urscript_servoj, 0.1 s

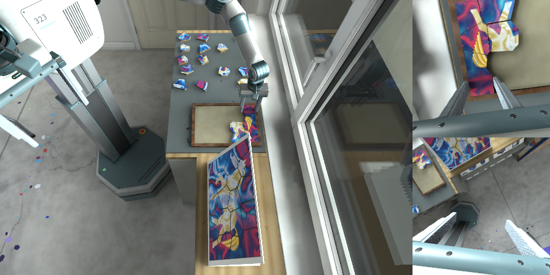R joints 130 50 -99 118 -57 98 -112, 458 -251 561, 0 0 -100, 0 -100 0, 128. L joints 72 44 -103 70 -94 62 -26, 662 407 36, 0 0 -100, -81 -59 0, 63. Torso joints 933. Base. Camera 905 -302 1004, -29 40 -87, 81 58 0
servoj([2.2759, 0.8749, -1.7282, 2.0526, -0.9951, 1.7074, -1.9594]) # right
rq_move(0) # right
servoj([1.2553, 0.7734, -1.7934, 1.2140, -1.6433, 1.0734, -0.4509]) # left
rq_move(129) # left
set_torso([0.933])
set_base([0.000, 0.000, 0.0000])

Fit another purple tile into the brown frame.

servoj([1.2539, 0.7732, -1.7933, 1.2123, -1.6430, 1.0723, -0.4524]) # left
rq_move(107) # left
set_base([0.000, 0.000, 0.0002])
